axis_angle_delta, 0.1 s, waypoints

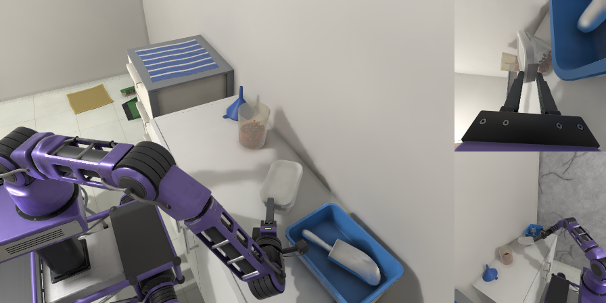R 568 -261 61, 56 80 -23, -1 -27 -96, 27. Camera 223 -680 799, 31 64 -70, 90 -44 1

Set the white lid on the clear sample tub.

position: 0.5 -0.1 -0.1; rotation: 0.79 -0.57 -0.22 0.3; gripper: 0.0
